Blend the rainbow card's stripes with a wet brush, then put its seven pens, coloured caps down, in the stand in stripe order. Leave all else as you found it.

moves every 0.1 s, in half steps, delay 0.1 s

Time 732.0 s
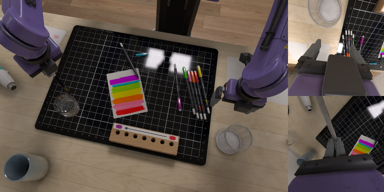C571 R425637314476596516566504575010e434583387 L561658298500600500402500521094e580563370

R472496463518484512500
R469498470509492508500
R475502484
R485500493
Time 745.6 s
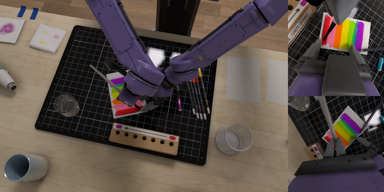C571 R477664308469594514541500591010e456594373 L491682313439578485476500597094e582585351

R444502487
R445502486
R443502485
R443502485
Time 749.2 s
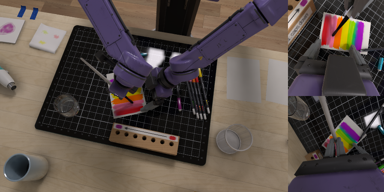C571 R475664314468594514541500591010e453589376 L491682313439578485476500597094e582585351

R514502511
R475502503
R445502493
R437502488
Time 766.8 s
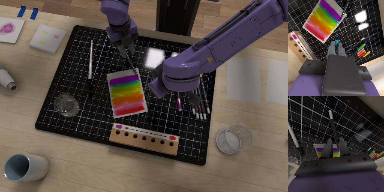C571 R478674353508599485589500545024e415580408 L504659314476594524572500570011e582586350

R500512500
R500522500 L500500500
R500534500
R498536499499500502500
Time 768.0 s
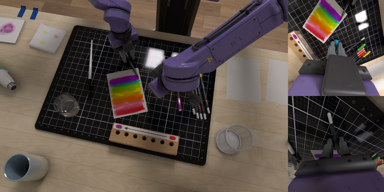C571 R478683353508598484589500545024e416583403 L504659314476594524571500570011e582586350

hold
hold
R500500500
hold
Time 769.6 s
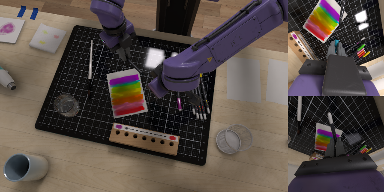C571 R480659339511599489572500570008e419580403 L504659314476594524571500570011e582586350

R521500478
R513500487
hold
hold
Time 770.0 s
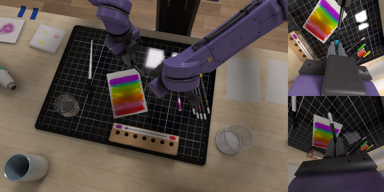C571 R483659335511599489571500570008e421580400 L504659314476594524571500570011e582586350

R502500501
hold
hold
R502500497
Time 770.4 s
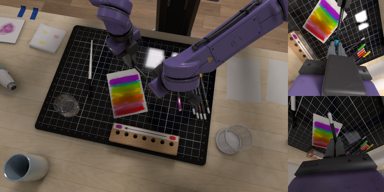C571 R483659335511599488571500570008e421580400 L504659314476594524571500570011e582586350

R504500493
R508500491
R511500490
R511498490
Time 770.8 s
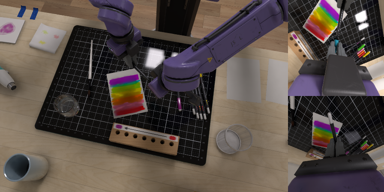C571 R484659334511599489571500570008e423580398 L504659314476594524571500570011e582586350

R509498489
R508498491e503506492
R506498494
R505498496
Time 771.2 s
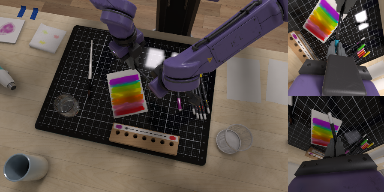C571 R486659333511599489571500570008e424581397 L504659314476594524571500570011e582586350

R500498496
R500502496
R500504496
R502504497
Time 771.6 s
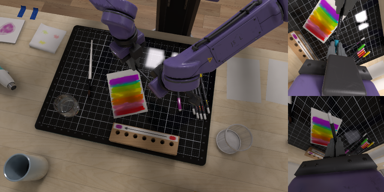C571 R486659332511599489571500570008e424581396 L504659314476594524571500570011e582586350

R504504500
R506502502
R506498502
hold
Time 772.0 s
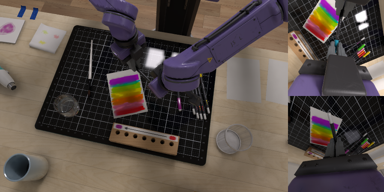C571 R487659332511599488571500570008e425581396 L504659314476594524571500570011e582586350

R501494498
R500496496
R499498494
R502500494
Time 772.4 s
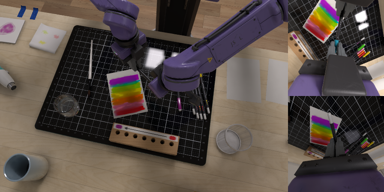C571 R487659331511599489571500570008e425580395 L504659314476594524571500570011e582586350

R506502494
R510502492
R510502492
R511500490
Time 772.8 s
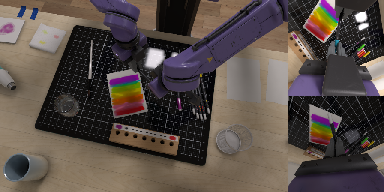C571 R488659330511599489571500570008e427581394 L504659314476594524571500570011e582586350

R510500492
R509498489
R508500491
R508500491
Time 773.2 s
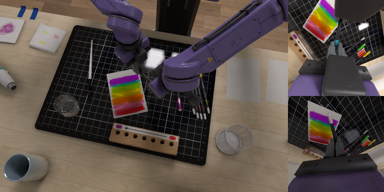C571 R490659328511599489571500570008e428581393 L504659314476594524571500570011e582586350

R511500490
R512498489
R513498487
R513500487
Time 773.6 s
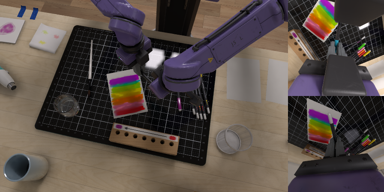C571 R491659327511599489571500570008e430581391 L505659313477595523571500570011e582586350

R500500500500500500500 L500500500500500500500
R499500502498500499500
hold
hold
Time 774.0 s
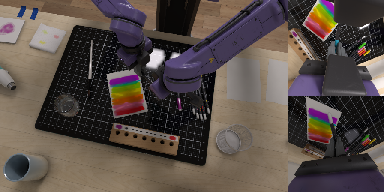C571 R491659327511599489571500570008e430581392 L505659313477595523571500570011e582586350

hold
hold
R500498500498500499500
R499498502
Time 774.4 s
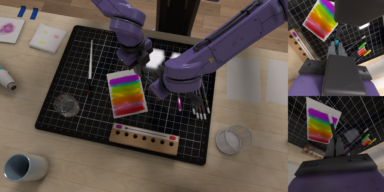C571 R491659327511599489571500570008e430581392 L505659313477595523571500570011e582586350

hold
R499500502
R499500502
hold
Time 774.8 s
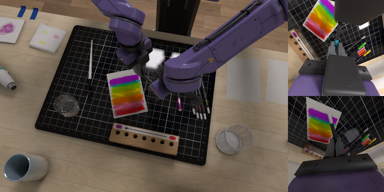C571 R491659327512599488571500570008e429581392 L505659313477595523571500570011e582586350

hold
L501500498498500499519
R499498502
hold
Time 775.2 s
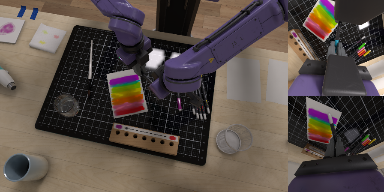C571 R491659327512599488571500570008e429580392 L505659313477595523571500570030e582586350

L499500502500500500500
L500496500
L504480498503502499500
L513464492506506499500
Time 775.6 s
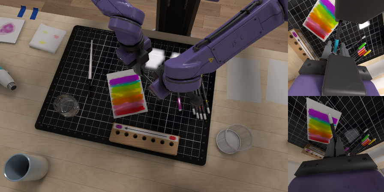C571 R491659328511599488571500570008e429580392 L505659313477595523571500570030e582586350

L529462492512514496500
R499498497 L547474497518524495503
R499494490500496504500 L562500504524530492500
R498490482499492509500 L567522510527532491490
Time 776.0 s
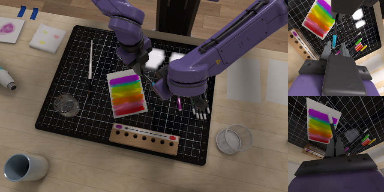C571 R491659327511599488571500570008e429580392 L511653312482593532578493562033e582588349

R498486477497484519500 L567538515528532490500
R496486473494478527500 L566544516527534491494
R496484473492474531500 L564548515527534491500
R496484473493472533500 L564550515527534491500
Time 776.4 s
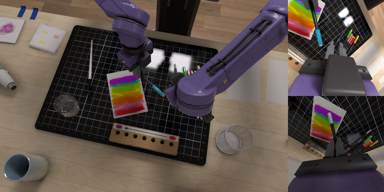C571 R490657323501599487563510577008e436578389 L523659314495587550588480543017e582595346

R496484473493472533500 L560550515527532491500
R496486473493472533500e541494484 L551550514524530492500
R496484473493472533500 L538550511519522493500
R496484473493472533500 L523546508510514495503
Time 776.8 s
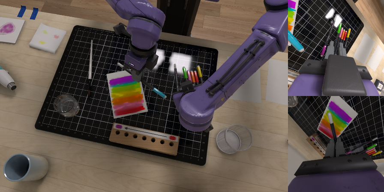C571 R490654318483597481545525586008e444577387 L533668317510577563593471521017e580604344

R496484473493470533500 L511530505
R496484473493472533500
R496482473493472533500 L502502501500500500500
R496482473493472533500 L500500500500500500503
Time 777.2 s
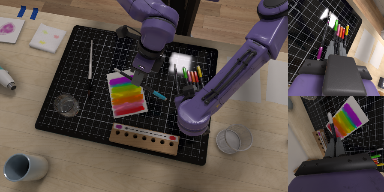C571 R489651313468591472523535591008e451576385 L535673318514575564594469516020e579606343

R496482473493470533500 L500500500500500500495
R496484473493470533500e523502494
R496484473491472532500e520502494 L500500500
R496484473491472532500e518502495
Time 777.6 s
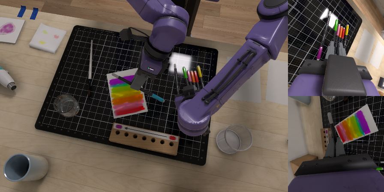C571 R488648308456581462498542591008e455576384 L535673318514575565594469516015e579606343

R496484473493472533500e519500496
R496484473493470533500
R497484472493472533500
R497484472493472533500
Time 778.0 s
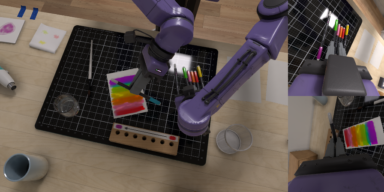C571 R487645304448569450473543586008e458575384 L535673318514575564594469516015e579606343

R497484472493472533500
R496484473493470533500
R494486472493470533500e499504497
R494488472493470533500e498506496
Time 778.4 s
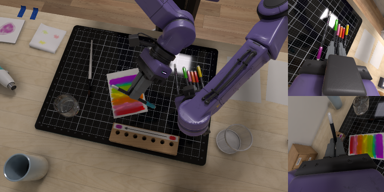C571 R487642298445556437450538577008e460575383 L535673318514575564594469516015e579606343

R495490471493472533500e496506495
R495490471491472532500
R495490471491472532500
R492492471493470533500
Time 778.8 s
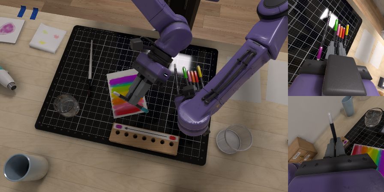C571 R486640293448541425430529565008e460576383 L535673318514575564594469516015e579606343

R492494471493470533500
R492496471493472533500
R492498471493472533500e489508495
R493500470494472532500e486510496
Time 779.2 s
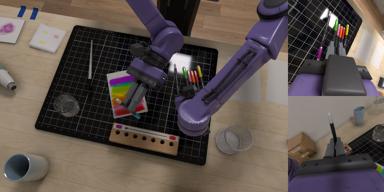C571 R484639287456525414413513548008e459577382 L535673318514575564594469516015e579606343

R488506464494474527500e484516492
R484512459495480523500
R483520460496488514500
R486526467
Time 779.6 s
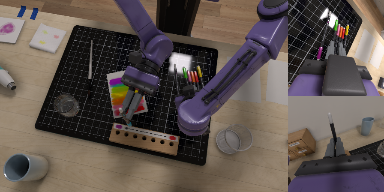C571 R482641281464517408407501537008e457580380 L535673318514575564594469516015e579606343

R492520478 L500500500
hold
hold
R501500503
